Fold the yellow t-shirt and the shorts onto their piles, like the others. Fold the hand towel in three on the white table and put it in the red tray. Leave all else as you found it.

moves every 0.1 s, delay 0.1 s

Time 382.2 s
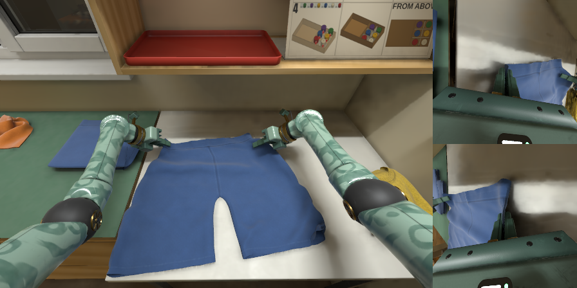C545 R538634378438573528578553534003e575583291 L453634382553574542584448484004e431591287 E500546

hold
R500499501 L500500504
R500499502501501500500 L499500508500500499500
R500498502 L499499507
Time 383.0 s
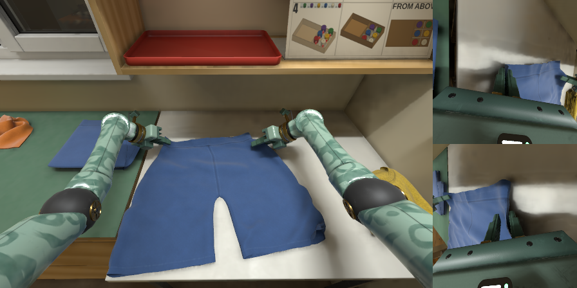C545 R538634379438573529578552534020e575582292 L453634385554573542583447484004e431587290 E500546

R506498499 L500500500
R509499499501500500500
R513499499503501500500 L500499500
R519500499503501501500
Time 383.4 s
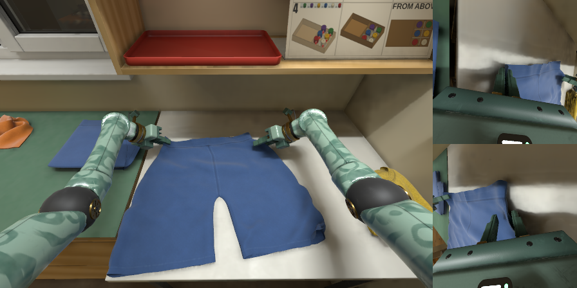C545 R541634379438573530578552534029e576582291 L453634385554573542584447484004e431587290 E500546

R523500497503501501503
R526500497503501500500
R526500497504502500500
R525500496504502500500
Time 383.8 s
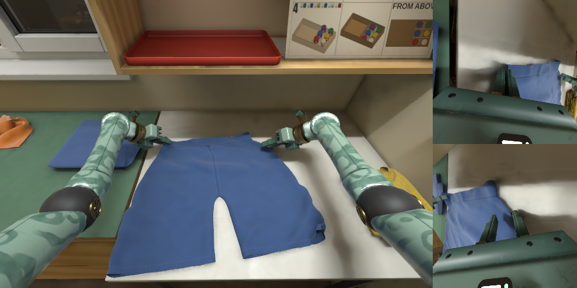C545 R551634379438571534578551536032e581584288 L453634385554573542584447484004e431587290 E500546

R522499495503501500500
R518498494501502499500
R515497493499503497500
R513494490497504495500
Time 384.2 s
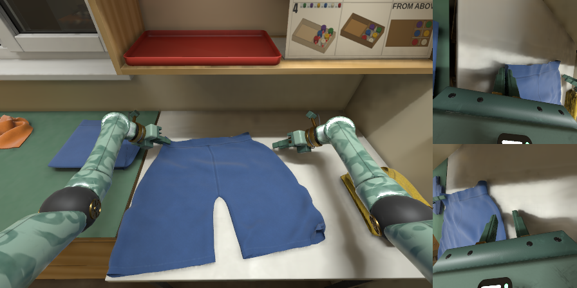C545 R561634376441570539580549535032e588588282 L453634385554573542584447484004e431587290 E500546

R513490488497504495500
R511487485497504495500
R510484483497504495497
R508482481497503495500
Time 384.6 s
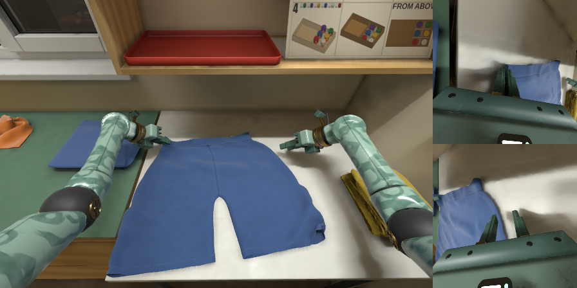C545 R566630372448576539585544528032e594589278 L453634385554573542583447484004e431587290 E500546

R506483482497503495500
R504489488497502497500
hold
hold
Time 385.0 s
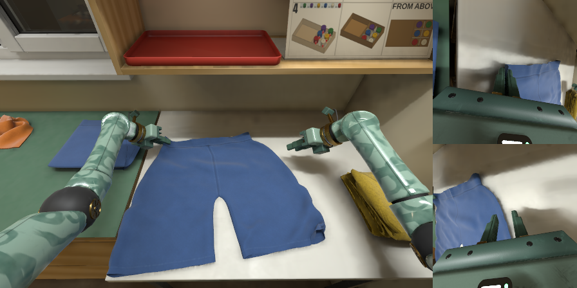C545 R568624365455581538589539523029e601589273 L453634385554573542583447484004e431586290 E500546

hold
hold
hold
R497499494500499499497
R495498487499498497493
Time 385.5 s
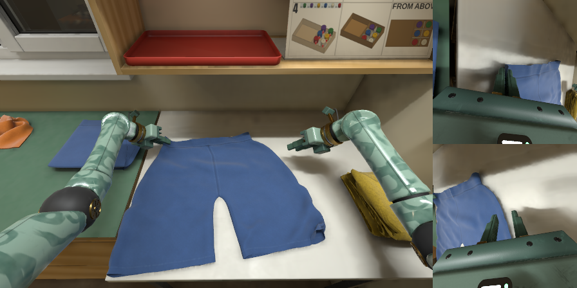C545 R568624365454581538589540523029e601589273 L453634385554573542584447484004e431587290 E500546

R493497480497498495500
R491496475495497494494
R490496470495496494500
R490498466494495493483
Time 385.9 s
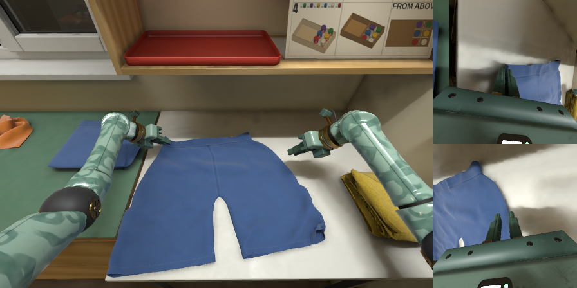C545 R566623357459585533591535524016e604589270 L453634385554573542584447484004e431587290 E500546

R491499464494495492500e509498491
R492499465494495492500
R494500465493494492500
R496500465493494492500
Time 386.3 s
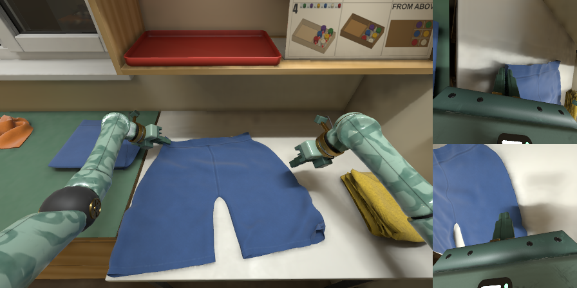C545 R562622343467591524592526528000e608588265 L453634385554573542583447484004e431586290 E500546

R498501466493494492500
R501503466493494491500
R503509466494493489500
R504516465494492488500e505500494
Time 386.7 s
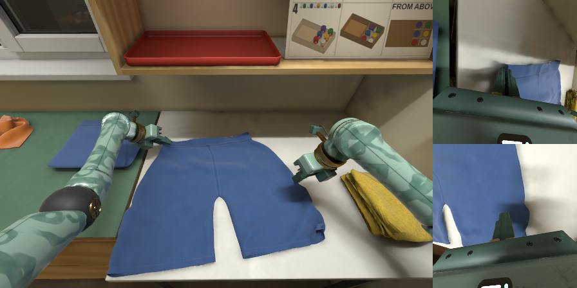C545 R561623329477597513593517533000e613585263 L453634385554573542584447484004e431586291 E500546

R504521467494492488500e502504493
R505522470494492488500
R506519474495493490500
R506515478497495493500
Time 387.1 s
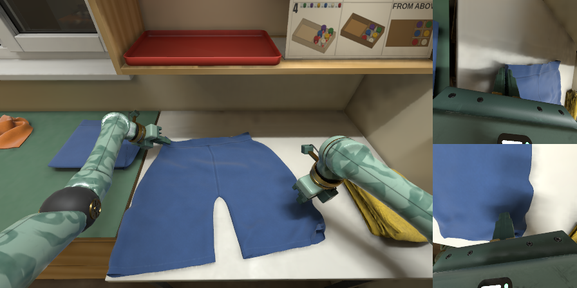C545 R563631315494600503590504543000e615585260 L453634385554573542584447484004e431587290 E500546

R506512483
R506510486499499499500
R507506487
R508503486
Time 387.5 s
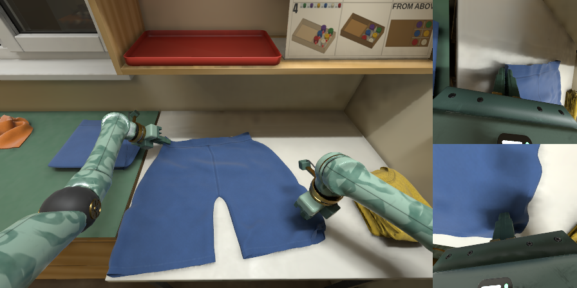C545 R565637307500600501588500547000e617586256 L453634385554573542584447484004e431587290 E500546

R508502485
R508501485
R508500485
R508500484
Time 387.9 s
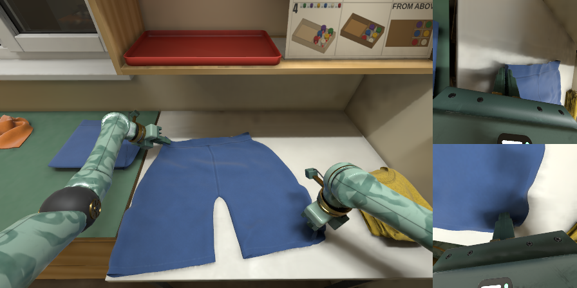C545 R568638301500600500588500547000e621584250 L453634385554573542584447484004e431586290 E500546

R508500484
R508500484e508493485
R510499483e509491484
R511499482
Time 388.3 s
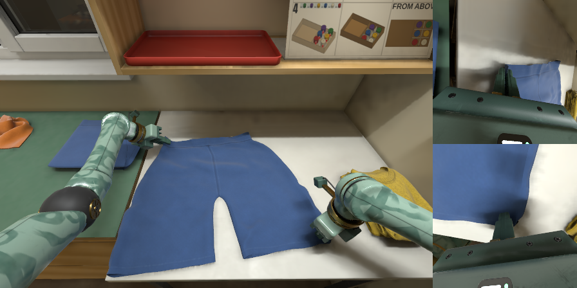C545 R572638294500600500588500547000e626579243 L453634385554573542583447484004e431586291 E500546

R511500481
R511500483
R508500486
R506498490
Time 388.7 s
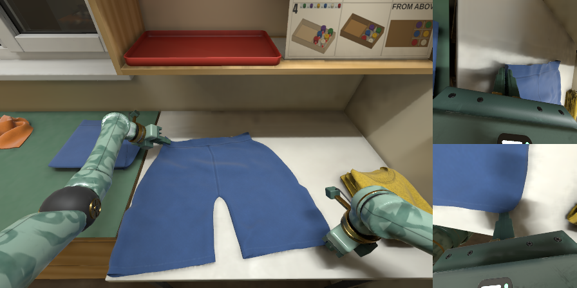C545 R577638287500600500588500547000e630574238 L453634385554573542583447484004e431586290 E500546

R503488494
R500477499
R498469502500502500500
R496467503500505500518
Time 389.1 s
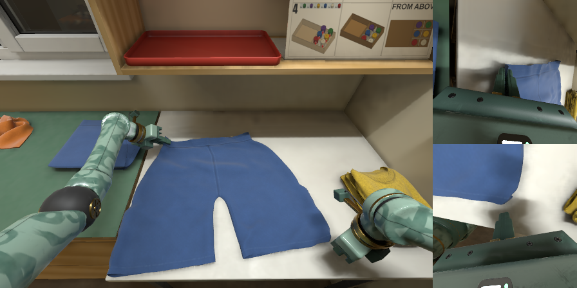C545 R578633285500600501588500547000e632568237 L453634385554573542584447484004e431586291 E500546

R493470507500508500500
R490473512500510500525
R485475517500511500500
R483477520500511500509
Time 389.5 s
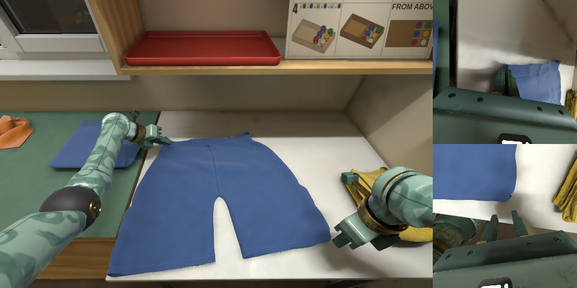C545 R575620288500600501593500538030e632566242 L453634385554573542584447484004e431586291 E500546

R482480522500510500500
R483485521500509500504
R485489516500507500500
R489493512500505500500
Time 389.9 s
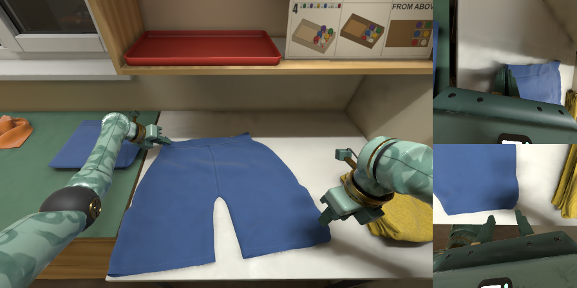C545 R568612297500600501597499524043e627569256 L453634385554573542584447484004e431586290 E500546

R494496506
hold
hold
hold
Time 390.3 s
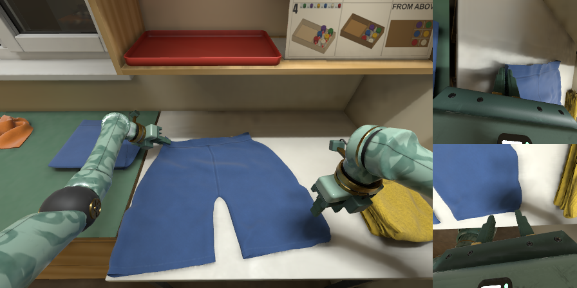C545 R565610300501600500598499519043e624569261 L453634385554573542584447484004e431586290 E500546

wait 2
L499499500 B500501498
L498499500500499500500 B499502497
B499503497
L498500499 B499504497
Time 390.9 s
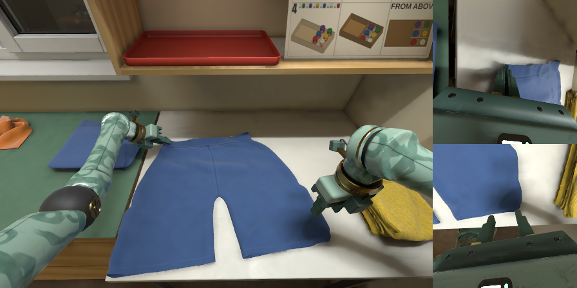C545 R565610300500600501598499519043e624569260 L453634385554573542584447485004e430586290 E500546

L498500500500499500500 B498504495
L498500500 B498504494
L498499499500498500500 B498505494
L497499499 B498506493
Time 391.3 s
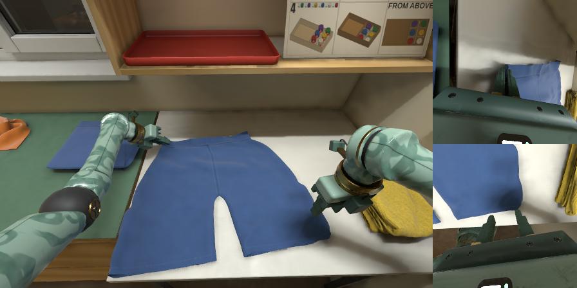C545 R565610300500600501598499519043e625570261 L452634386553573542584447486004e430587290 E500546

L497500499500498500500 B497507493
L497499500 B497507492
L497499500501498500500 B497508491
L497499500 B497509490
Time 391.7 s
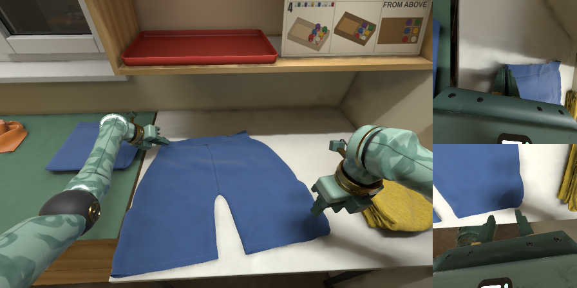C545 R565610300500600501598499519043e625570261 L451635385552573544584447488004e430588289 E500546

L496500499500498500500 B497509490
L495499499500498500500 B496509489
L496499500500498500500 B496510488
L496499499500497500500 B496511487
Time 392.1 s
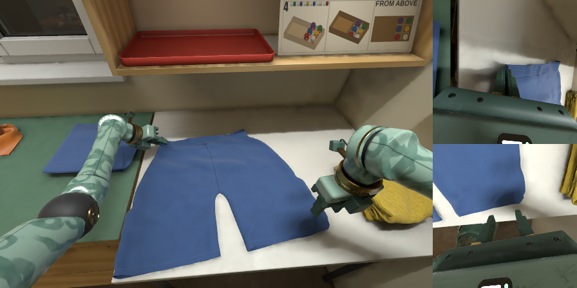C545 R565610300500600501598499519043e625570260 L449634385551573546584447490004e429589288 E500546

L495500499500497500500 B496511487
L495500499500497500500 B495512487
L495499500500497501500 B495512486
L495500499500497501500 B495512485
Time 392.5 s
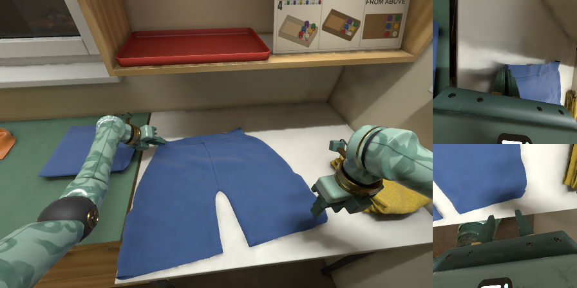C545 R565610300500600501598499519043e624570260 L447634385549573548585447493004e429590287 E500546

L495500499500497500500 B495513485
L494500499500497500500 B495514485
L493499499500497500500 B495514484
L494499499500497500500 B495514484
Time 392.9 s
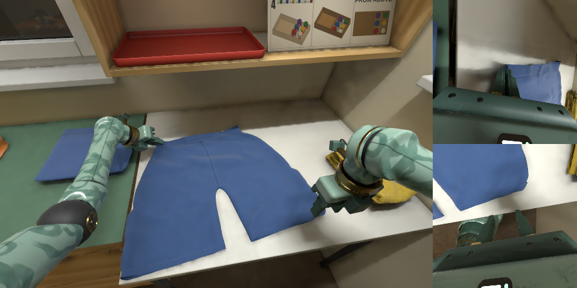C545 R565610300500600501598499519043e625570261 L445634385547573550585448497004e428592286 E500546

L495499499500497500500 B495514483
L494500499500496500500 B494515483
L493500499500496500500 B494516482
L493499498500496500500 B494516482
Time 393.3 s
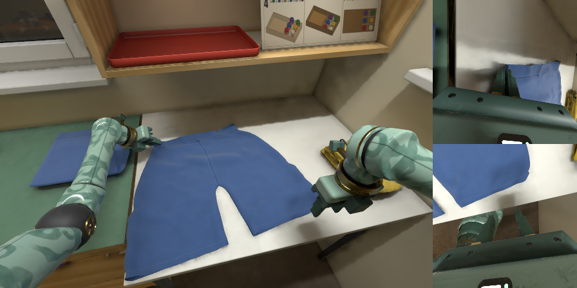C545 R565610300500600501598500519043e624570260 L443634385544573552585448501004e428593284 E500546

L494499498500497500500 B494516482
L494500498500497500500 B494515482
L494500498500496500500 B494516481
L494499498500496500500 B494516481
